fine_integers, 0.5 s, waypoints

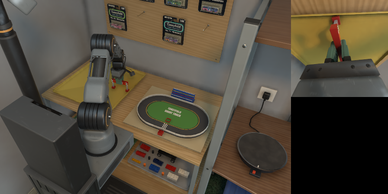R 541 220 74, 0 0 -100, -99 -15 0, 13. Base. Camera -428 -508 975, 66 37 -65, 49 -87 0
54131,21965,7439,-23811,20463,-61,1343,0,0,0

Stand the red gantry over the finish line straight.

54071,21927,10617,-23807,20433,76,955,50,0,7
